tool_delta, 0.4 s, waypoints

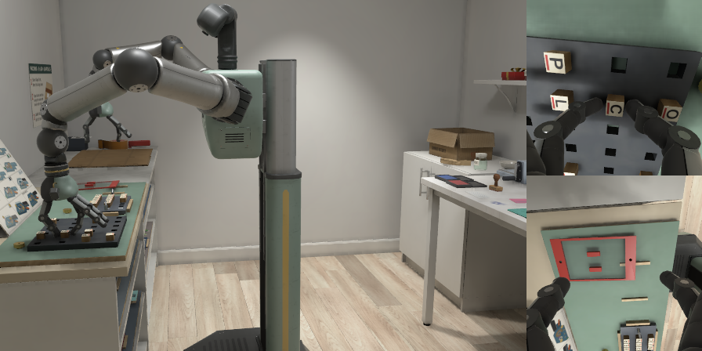R -630 251 2110, 0 100 1, 99 -1 17, 100, tips 0 -59 145, 23 101 130, 0 58 147, -23 102 129. L -521 404 1366, 6 100 0, -99 6 -16, 24, tips 0 22 145, 23 -103 129, 0 -20 146, -23 -102 129. Base. Camera 454, 0 19 98, 100 0 0

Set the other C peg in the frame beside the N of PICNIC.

R500500500500500500501t500500500i500502499m500500500r500500500 L499500500500500500493t500495500i500500500m500503500r500500500 B500500500
